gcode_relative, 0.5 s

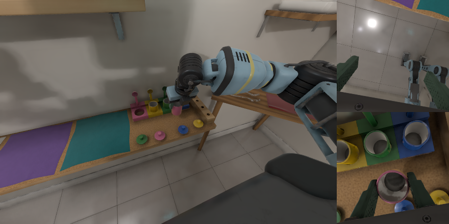R 568 -196 98, 35 0 -94, -2 -100 0, 47. L 353 352 239, 0 0 -100, 0 -100 0, 110. Base. Head -20 46. Camera 225 -28 442, 65 -24 -72, -35 -94 0

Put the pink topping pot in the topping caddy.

T1 G91 G1 X29.3 Y60.2 Z16.8 A0.1 B0.2 C0.0 S42.6
